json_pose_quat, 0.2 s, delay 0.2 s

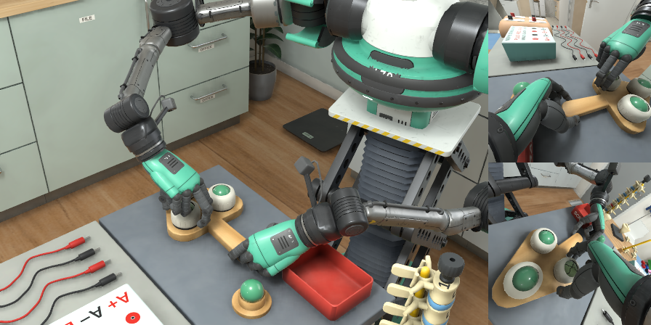R 481 -217 44, 0 -1 -100, -12 99 -1, 68, tips 15 5 124, 24 88 125, 6 88 126, -10 41 65, -22 40 58. L 474 -80 17, -19 -65 -74, -96 27 0, 20, tips 16 -22 124, 15 -69 125, 7 -45 63, -11 -42 56, -22 -42 51. Base. Camera 1106 372 767, -66 -48 -58, -59 81 1
{"right": {"position": [0.481, -0.217, 0.044], "rotation": [0.001, 0.060, -0.998, 0.006], "gripper": 0.068, "thumb": [0.015, 0.005, 0.124], "index": [0.024, 0.088, 0.125], "middle": [0.006, 0.088, 0.126], "ring": [-0.010, 0.041, 0.065], "little": [-0.022, 0.040, 0.058]}, "left": {"position": [0.474, -0.080, 0.017], "rotation": [0.290, 0.562, -0.743, 0.218], "gripper": 0.020, "thumb": [0.016, -0.022, 0.124], "index": [0.015, -0.069, 0.125], "middle": [0.007, -0.045, 0.063], "ring": [-0.011, -0.042, 0.056], "little": [-0.022, -0.042, 0.051]}, "base": [0.000, 0.000, 0.000]}

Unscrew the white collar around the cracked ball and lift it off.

{"right": {"position": [0.482, -0.217, 0.044], "rotation": [-0.001, -0.325, -0.946, 0.002], "thumb": [0.014, 0.004, 0.124], "middle": [0.006, 0.089, 0.126], "ring": [-0.010, 0.041, 0.066], "little": [-0.021, 0.039, 0.059]}, "left": {"position": [0.473, -0.080, 0.016], "rotation": [0.290, 0.563, -0.743, 0.217], "gripper": 0.005, "thumb": [0.018, -0.052, 0.114], "index": [0.019, -0.039, 0.114], "ring": [-0.011, -0.043, 0.056]}}
